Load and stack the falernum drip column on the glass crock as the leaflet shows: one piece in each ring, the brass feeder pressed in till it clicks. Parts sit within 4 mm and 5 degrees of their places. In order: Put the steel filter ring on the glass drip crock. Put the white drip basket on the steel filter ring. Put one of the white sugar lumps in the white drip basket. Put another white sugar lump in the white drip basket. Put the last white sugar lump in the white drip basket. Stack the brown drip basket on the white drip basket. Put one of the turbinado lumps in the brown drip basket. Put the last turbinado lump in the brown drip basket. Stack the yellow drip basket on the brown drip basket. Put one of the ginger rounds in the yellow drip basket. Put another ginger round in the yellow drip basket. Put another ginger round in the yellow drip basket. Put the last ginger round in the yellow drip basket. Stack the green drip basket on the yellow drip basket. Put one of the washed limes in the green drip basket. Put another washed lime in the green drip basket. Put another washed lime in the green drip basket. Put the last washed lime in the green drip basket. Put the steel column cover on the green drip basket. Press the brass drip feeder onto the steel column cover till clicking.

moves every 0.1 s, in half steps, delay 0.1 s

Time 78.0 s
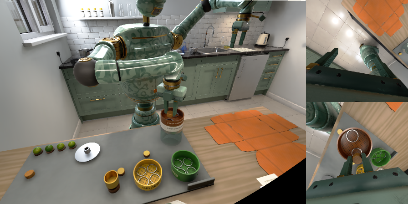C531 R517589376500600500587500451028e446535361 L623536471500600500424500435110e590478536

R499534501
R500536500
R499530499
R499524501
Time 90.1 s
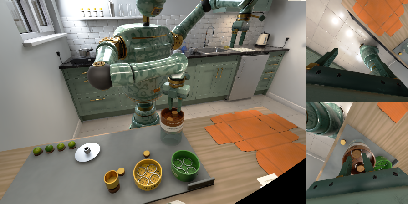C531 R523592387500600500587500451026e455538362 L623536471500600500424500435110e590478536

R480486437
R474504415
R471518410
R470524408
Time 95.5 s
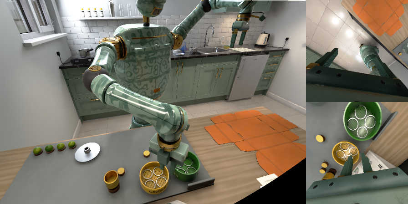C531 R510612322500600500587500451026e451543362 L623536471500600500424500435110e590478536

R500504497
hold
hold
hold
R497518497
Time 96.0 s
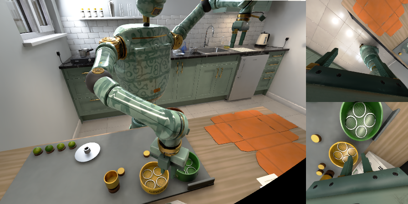C531 R510614321500600500587500451026e452544362 L623536471500600500424500435110e590478536

R497536494
R497546494
R496548496
R497540497
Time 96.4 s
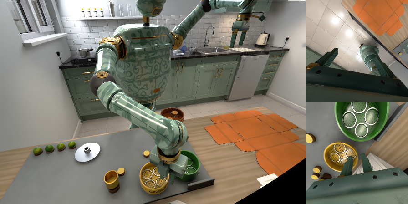C531 R509622320500600500587500451026e455548363 L623536471500600500424500435110e590478536

R500526500
R499512501
hold
hold
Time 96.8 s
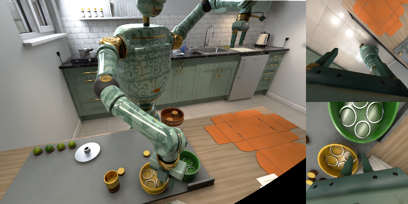C531 R509628320500600500587500451026e457551364 L623536471500600500424500435110e590478536

R500500500500500500474
hold
hold
hold
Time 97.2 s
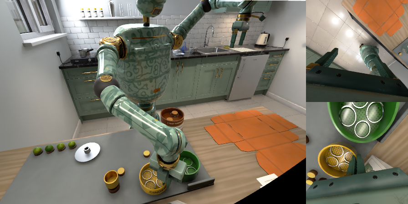C531 R509628320500600500587500451003e457551364 L623536471500600500424500435110e590478536

hold
hold
R501472501
R501442501
R497416500
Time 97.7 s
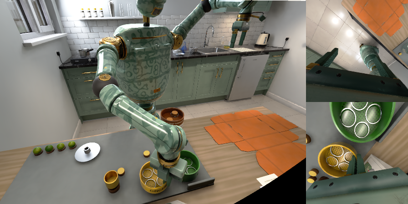C531 R510624320500600500587500451003e456550364 L623536471500600501424500435110e590478536

R499402501
R501396507
R506400519
R513408537
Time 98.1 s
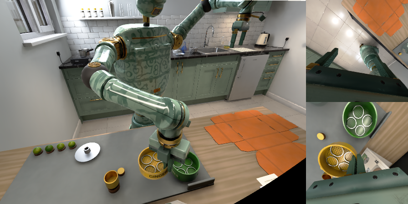C531 R510603321500600500587500451003e451539361 L623536471500600501424500435110e590478536

R519418556
R527442573
R533462589e500492500
R536478595
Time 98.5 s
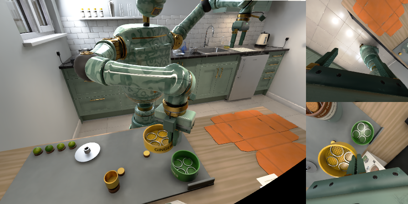C531 R515588334500600499587500451003e448531360 L623536471500600501424500435110e590478536

R537486596
R535488598
R537488599
R537488596
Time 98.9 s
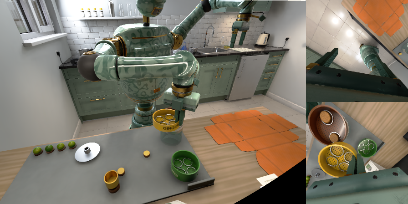C531 R523584355500600499587500451003e451531361 L623536471500600501424500435110e590478536

R534490591
R527492573
R519494550
R509496527
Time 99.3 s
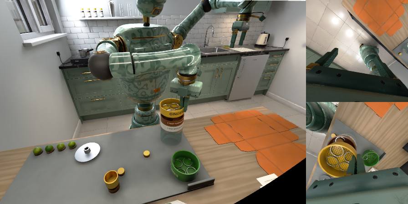C531 R530583373500600499587500451003e458530362 L623536471500600501424500435110e590478536

hold
hold
hold
R500498500
hold
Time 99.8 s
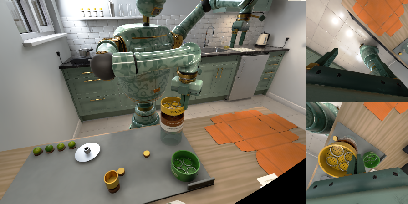C531 R531582375500600500587500451003e460530362 L623536471500600500424500435110e590478536

hold
hold
R497514500500502500500
R497528500500504500500
R499530499
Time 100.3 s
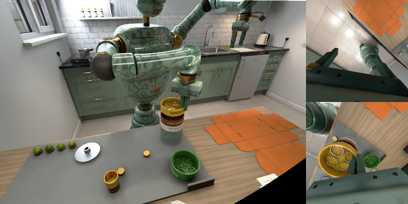C531 R531585375500600500586500450003e460531362 L623536471500600500424500435110e590478536

R500522500500502500500
R499518501
R499512501
R500506500
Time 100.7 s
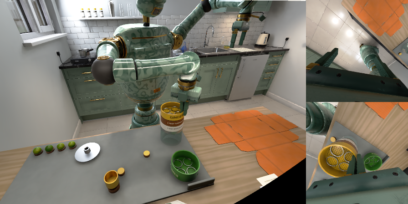C531 R531590374500600500586500449003e460535362 L623536471500600500424500435110e590478536

R500502500500500500515
hold
hold
R499500501
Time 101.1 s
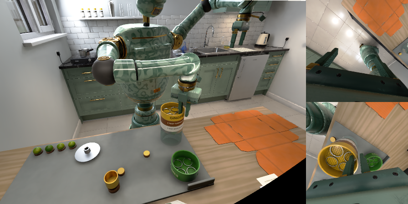C531 R531590374500600500586500449018e460535362 L623536471500600500424500435110e590478536

hold
hold
R500474500
R497450503500498500523
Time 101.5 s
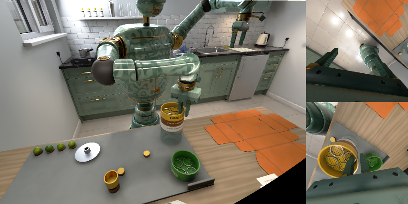C531 R531590375500600500586500449018e460535362 L623536471500600500424500435110e590478536

R485452519497488503500
R471466537493478504500
R462476551490472504500e490484498
R456486559490468504500
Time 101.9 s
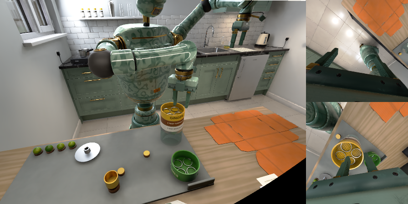C531 R527581380499600496591499459041e459529362 L623536471500600500424500435110e590478536

R455492563490466504500
R455500563488464505500
R458514560487464504500
R462532554489464502500
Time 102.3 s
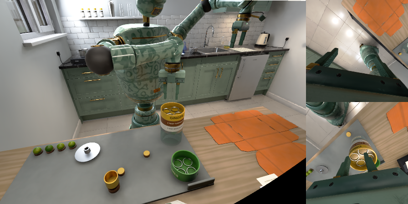C531 R517580394499599486599499485041e457526362 L623536471500600500424500435110e590478536

R468558543490466501500
R477582532490468501500
R488596519492474500500
R497600508493480498500e514558506
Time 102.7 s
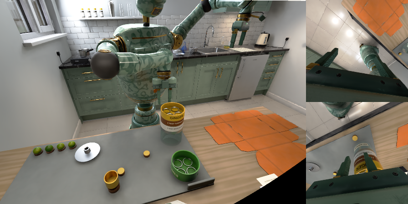C531 R511595402502598478599500510041e460530362 L623536471500600500424500435110e590478536

R500604503493482498500
R500598500494482500500e515540508
R500578500496486498500e512528508
R500554500497490497500
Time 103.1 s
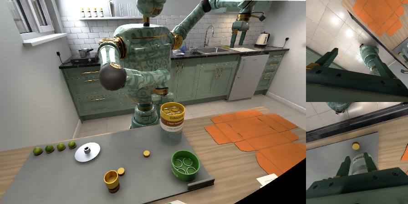C531 R511617403506596474597500524041e464541364 L623536471500600500424500435110e590478536

R500528500
hold
hold
hold
hold
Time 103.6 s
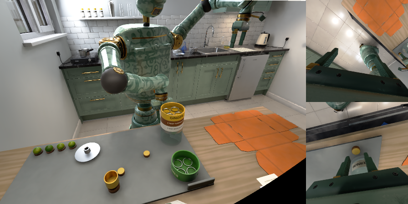C531 R511622403508596474596499527041e464545364 L623536471500600500424500435110e590478536

R499518499
R497538497499500501497
R499538499
R500528500500500500497
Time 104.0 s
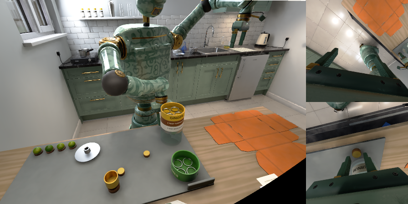C531 R511628402507596473596500527038e465547365 L623536471500600500424500435110e590478536

R499514501
R499502501500500500497
hold
R500500500500500500497
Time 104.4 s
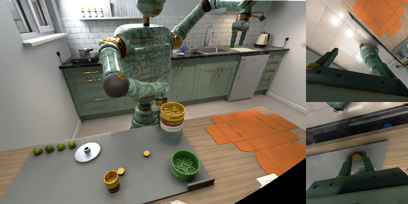C531 R511630402507596473596500527032e465549366 L623536471500600500424500435110e590478536

hold
R499500499500500500497
hold
hold
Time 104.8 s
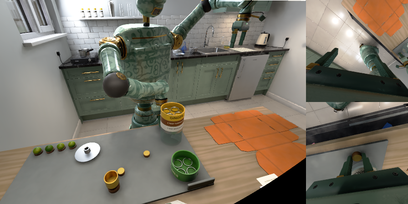C531 R511630402507596473596500527029e465549366 L623536471500600500424500435110e590478536

R500500500500500500496
R500500500500500500509
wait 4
R500472500500504500500
R500442500500506500500
R501418501500508500500
R503402500500510500500
